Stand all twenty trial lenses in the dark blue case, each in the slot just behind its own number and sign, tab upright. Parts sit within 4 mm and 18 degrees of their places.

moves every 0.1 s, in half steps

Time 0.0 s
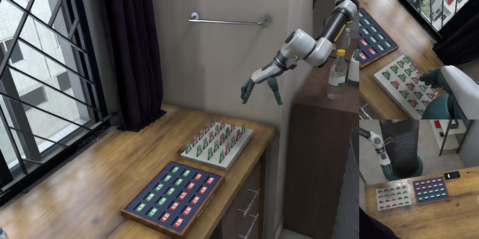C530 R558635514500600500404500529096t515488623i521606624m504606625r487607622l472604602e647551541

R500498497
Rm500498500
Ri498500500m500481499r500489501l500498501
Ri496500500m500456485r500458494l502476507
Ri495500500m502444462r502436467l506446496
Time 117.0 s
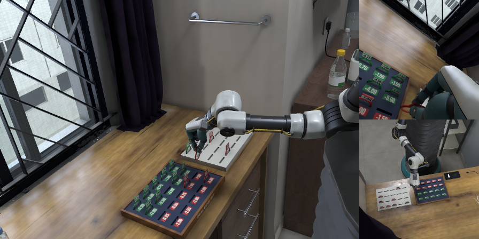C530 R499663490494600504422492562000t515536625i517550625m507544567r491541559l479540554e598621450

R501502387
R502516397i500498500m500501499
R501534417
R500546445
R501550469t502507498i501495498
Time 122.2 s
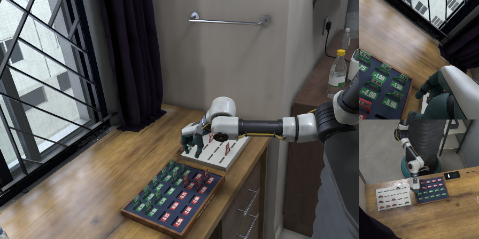C530 R495670499493600504421492561012t515528625i515566625m507544574r491540566l479539559e592622449

R485500610
R485502610501500499500
R487506606
R489516585
R493522556
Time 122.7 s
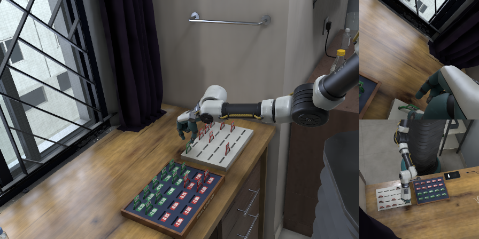C530 R491673523494600504421493561012t515528625i515566625m507544574r491540566l479539559e579612460

R498518524
hold
hold
hold
hold
hold
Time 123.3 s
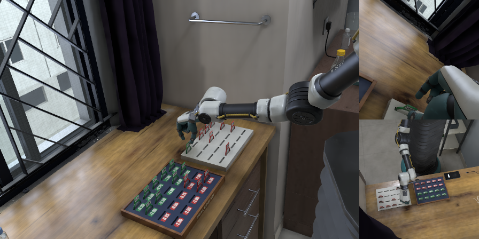C530 R491675525494600504421492561012t515528625i515566625m507544574r491540566l479539559e575611460

R502496496
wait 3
R503520497t500506500i500495500
R503540497
R503536497t500506500i501495500
R501512499500502500500t500505500i501495500
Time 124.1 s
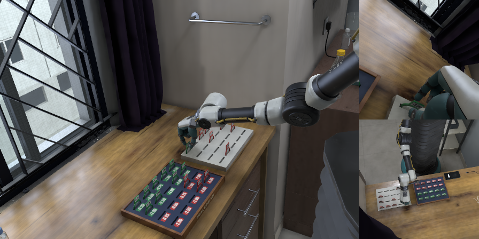C530 R491681525494600504421493561005t515533625i515561625m507544574r491540566l479539559e572611459

Rt500505500i501495500
Rt500505500i500495500
Rt500505500i500495500
Rt500506500i501495500
Rt500504500i501495500
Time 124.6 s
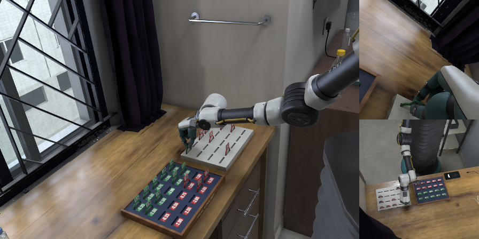C530 R491681525494600504422493562000t515539625i516555626m507544574r491540566l479539559e572611458

Rt500506498i501495498m500500499
Rt501506497i501494497m500500497r499500498l500500497
R502494496t501509497i501492497r500500497
R500482497m500500497
R500466497m500500497r500500497l500500498
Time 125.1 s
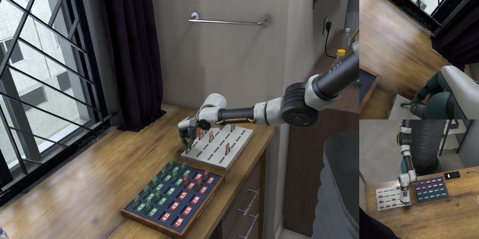C530 R491680525494600504422493562000t515541625i516555626m507544571r491540563l479539557e572611458

R502444496m500500497l500501498
R500430492
R494430476m500500498r500501498l500501498
R486440453
R475458424
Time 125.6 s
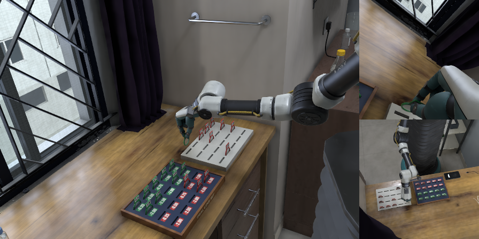C530 R490667521494600504422492562000t515541625i516555626m507544567r490540560l478541554e579612460

R468476401r500501499
R464490389
R462494387
R461496388
R462496390
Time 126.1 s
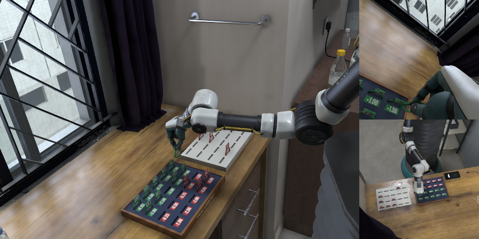C530 R481664496494600504422493562000t515541625i516555626m507544567r490541559l478541553e577620446

R462500390500498500500
R464506391
R470526410
R479542431
R489548459
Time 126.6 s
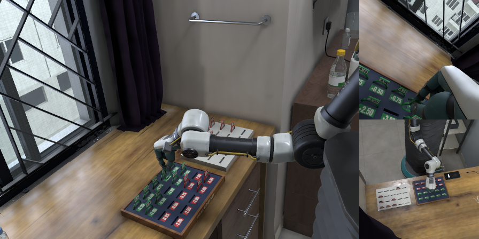C530 R473668473494600505421493561000t515541625i516555626m507544567r490541559l478541553e571623428

R494542479
R500526494
hold
R501498499
hold
hold
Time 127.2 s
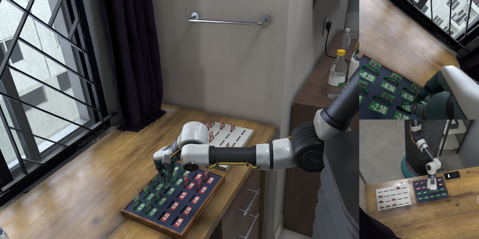C530 R472675471494600504421493561000t515541625i516555626m507544567r490541559l478541553e570623426

R503498497
R503500497
R501504499
R500506500
R497506500
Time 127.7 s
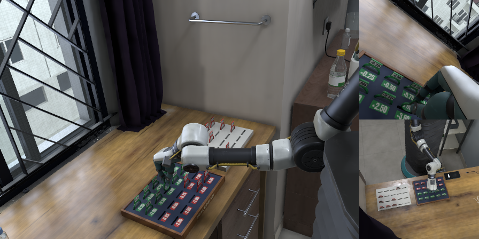C530 R472676471494600504421493561000t515541625i516555626m507544567r490541559l478541553e570623426

R497506500
R499510499
R503516497
R503516497
R503514497
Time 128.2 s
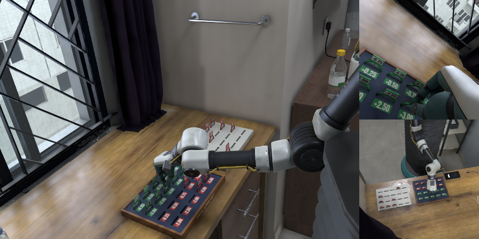C530 R472680471494600504421493561000t515541625i516555626m507544567r490541559l478541553e569623426

R501508499
hold
hold
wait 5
Rt501504499i501496499
Rt499500500i500499500
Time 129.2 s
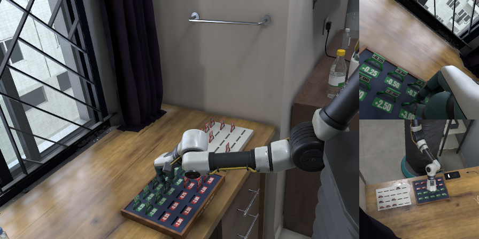C530 R472681471494600504421493561000t515541625i516555626m507544567r490541559l478541553e569623426

Rt500498500i500502500
Rt500496500i499504500
Rt500489499i499510499m500500502r500500502l500500501
Rt500488499i499511499r500500503l500500502
Ri499508499r500500504
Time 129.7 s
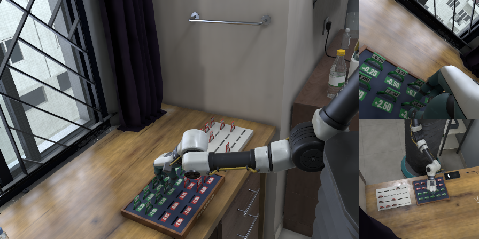C530 R472681471494600504421493561010t515530624i515565625m507544569r490541561l478541555e569623426

Rt500496500i500503500m500500502r499501503
Rr500500502l500500502
Rm499500502r500500502
R501482499m499500502
R503456500m500500502r500500502l500500502
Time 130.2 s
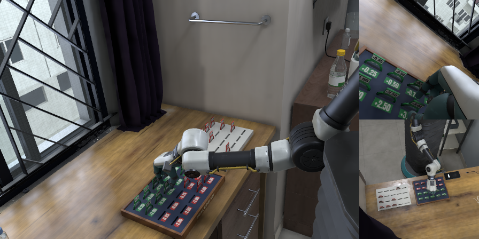C530 R472679471494600504421493561013t515527624i516566625m506544571r490541565l478541557e569623426

R511440512m500500502r500499501
R526444531m500500502r500499501
R542458551m500500502l501498501
R555468567m500500502
R561476574l501499501
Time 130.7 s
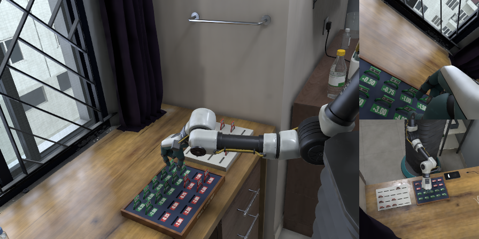C530 R481669482494600504421493561013t515527624i516566625m506543574r490540566l479539559e576624434

R563482576
R560486573
R561486574
R560488575
R561492577
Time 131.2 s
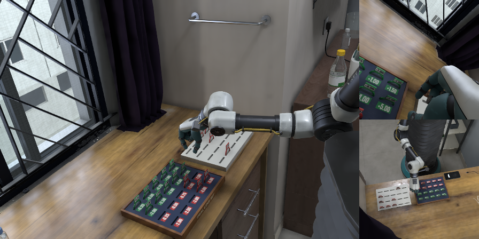C530 R495666500494600504421493561013t515527624i516566625m506543574r490540566l479539560e591620451

R556494568
R545492554
R529492533
R514494515
hold
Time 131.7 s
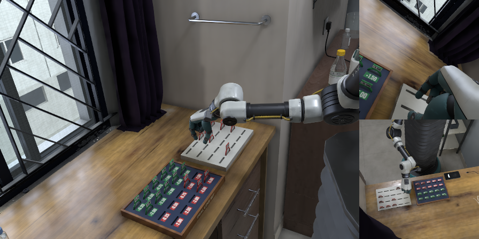C530 R503666510494600504421493561013t515527624i516566625m506543574r490540566l479539560e600615462

hold
hold
hold
B496502505
B486508518
B474514534
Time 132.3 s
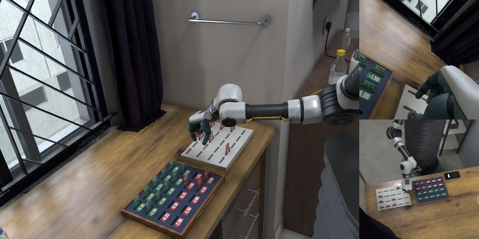C530 R502667508494600504420493560013t515527624i516566625m506543574r490540566l479539560e600615460

B469516540
R509488492 B475513531
B488506515
hold
hold
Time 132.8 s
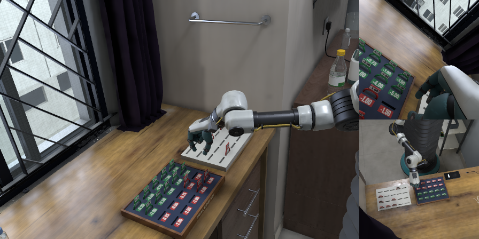C530 R501665492493600504415492553013t515527624i516566625m506543574r490540566l479539560e600615454

hold
hold
hold
hold
hold
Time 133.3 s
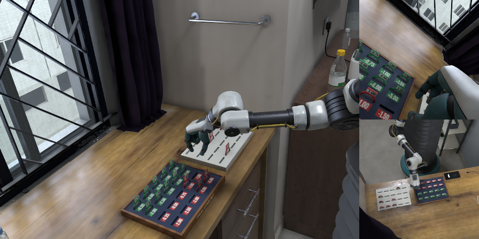C530 R500665492493600504415492553013t515527624i516566625m506543574r490540566l479539560e601615454

hold
hold
hold
hold
R507496502
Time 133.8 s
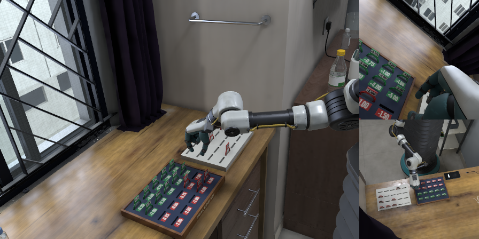C530 R499666493494600504415493553013t515527624i516566625m506543574r490540566l479539560e600615454

R535500525500504500500
R565504554500506500500
R584510575500508500500
R587514578500508500500
R588520576500510500500
